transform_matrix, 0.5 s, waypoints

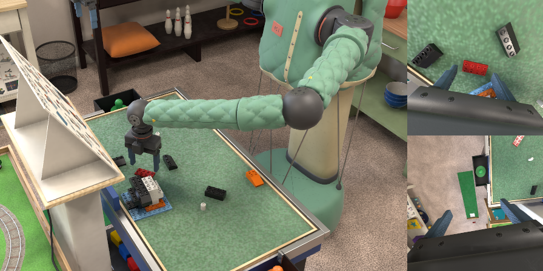R 774 -411 370, 0 0 -100, 0 100 0, 110. L 853 84 55, 1 0 -100, -52 86 0, 77. Base. Camera 1488 1254 1198, -48 -63 -61, -80 60 1
right matrix: -1.000 0.000 -0.002 0.774 0.000 1.000 0.000 -0.411 0.002 0.000 -1.000 0.370; gripper: 0.110
left matrix: -0.857 -0.516 0.006 0.853 -0.516 0.857 -0.002 0.084 -0.004 -0.005 -1.000 0.055; gripper: 0.077
base: 0.000 0.000 0.000

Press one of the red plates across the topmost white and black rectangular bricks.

right matrix: -1.000 0.000 -0.001 0.775 0.000 1.000 -0.001 -0.411 0.001 -0.001 -1.000 0.370
left matrix: -0.855 -0.518 0.005 0.856 -0.518 0.855 -0.002 0.084 -0.003 -0.004 -1.000 0.039
